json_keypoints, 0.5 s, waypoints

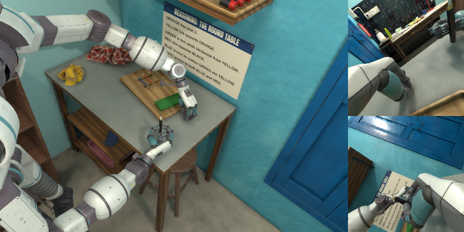R 570 193 105, 13 96 25, 99 -14 2, 0, tips 24 43 134, 27 69 136, 8 56 79. L 735 312 24, 4 -9 -100, -48 87 -9, 0, tips 22 -47 153, 34 -65 155, 9 -68 154. Base. Camera 368 -681 1110, 20 67 -72, 98 -20 8
{"right": {"points": [553.8, 77.4, 75.7, 560.1, 194.0, 104.9, 579.9, 191.1, 105.4], "thumb": [24.2, 42.6, 133.6], "index": [27.2, 68.6, 136.0], "middle": [8.4, 55.9, 78.8]}, "left": {"points": [730.5, 322.6, 143.8, 730.1, 321.1, 23.4, 739.7, 303.6, 25.2], "thumb": [21.5, -47.5, 153.1], "index": [34.4, -64.9, 155.0], "middle": [8.6, -67.6, 154.4]}, "base": [0.0, 0.0, 0.000]}

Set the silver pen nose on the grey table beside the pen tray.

{"right": {"points": [554.0, 77.4, 75.8, 560.2, 194.1, 105.1, 580.1, 191.2, 105.5], "thumb": [24.3, 52.7, 129.5], "index": [29.2, 57.3, 128.3], "middle": [8.4, 56.0, 78.7]}, "left": {"points": [730.6, 322.6, 141.3, 730.2, 321.1, 20.9, 739.8, 303.6, 22.7], "thumb": [23.0, -45.4, 151.8], "index": [34.2, -67.8, 155.0], "middle": [8.7, -67.3, 154.8]}, "base": [-0.1, 0.1, 0.000]}
